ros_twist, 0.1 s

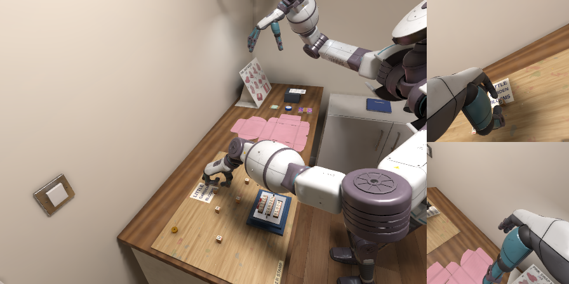R 621 -312 1374, 0 0 -100, 100 0 0, 119, tips 21 -14 152, 30 130 154, 6 130 155. L 809 206 919, -1 0 -100, -100 5 1, 9, tips 24 -37 133, 26 -79 135, 9 -54 92. Base. Camera 642 916 1644, 19 -81 -56, -98 -18 -8

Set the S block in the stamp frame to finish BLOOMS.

right_twist: {linear: {x: 0.000, y: 0.000, z: 0.000}, angular: {x: 0.00, y: 0.00, z: 0.00}}
right_gripper: {position: 0.119}
right_thumb: {thumb_x: 0.000, thumb_y: 0.000, thumb_z: 0.000}
right_index: {index_x: 0.000, index_y: 0.000, index_z: 0.000}
right_middle: {middle_x: 0.000, middle_y: 0.000, middle_z: 0.000}
left_twist: {linear: {x: -0.001, y: -0.004, z: -0.018}, angular: {x: 0.00, y: 0.00, z: 0.00}}
left_gripper: {position: 0.010}
left_thumb: {thumb_x: 0.000, thumb_y: 0.000, thumb_z: 0.000}
left_index: {index_x: 0.000, index_y: 0.000, index_z: 0.000}
left_middle: {middle_x: 0.000, middle_y: 0.000, middle_z: 0.000}
cmd_vel: {linear: {x: 0.000, y: 0.000}, angular: {z: 0.00}}
